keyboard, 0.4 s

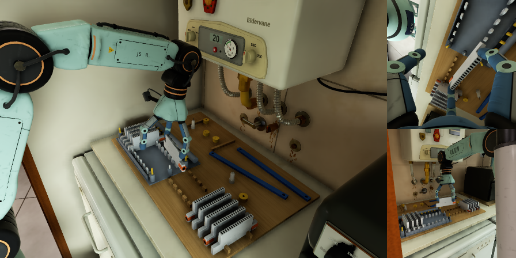R -79 437 618, -21 97 -11, 87 24 44, 111, tips 0 -63 146, 56 31 146, -56 31 147. Base. Camera 580, 1 53 85, 100 -1 0

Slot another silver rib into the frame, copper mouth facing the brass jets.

> a26 f1 w43 q41 x15 index -1 0 0 middle 1 0 -1
